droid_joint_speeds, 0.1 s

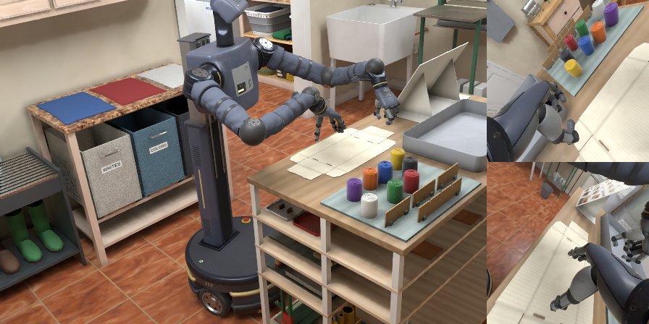R joints 70 20 -80 104 67 -61 9, 451 86 85, 0 0 -100, 29 96 0, 96, tips 16 -12 123, 21 105 125, 4 106 126, -13 106 122, -28 105 102. L joints 57 32 -39 82 59 -80 -5, 643 197 120, -6 4 -100, -81 58 7, 26, tips 17 -19 106, 16 -75 108, 6 -44 75, -10 -40 67, -22 -39 60. Torso joints 672. Base. Camera 1312 -1675 973, -53 72 -45, 83 55 -9

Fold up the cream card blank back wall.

[0.00, -0.01, 0.00, 0.00, -0.01, 0.00, 0.01, 0.00, 0.000, 0.000, 0.000, 0.000, 0.000, 0.000, 0.000, 0.000, 0.000, 0.000, 0.000, 0.000, 0.000, 0.000, 0.000, 0.12, -0.32, -0.10, -0.59, 0.02, 0.18, -0.42, 0.73, 0.000, 0.000, 0.000, 0.000, 0.000, 0.000, 0.000, 0.000, 0.000, 0.000, 0.000, 0.000, 0.000, 0.000, 0.000, 0.000, 0.000, 0.000, 0.00]
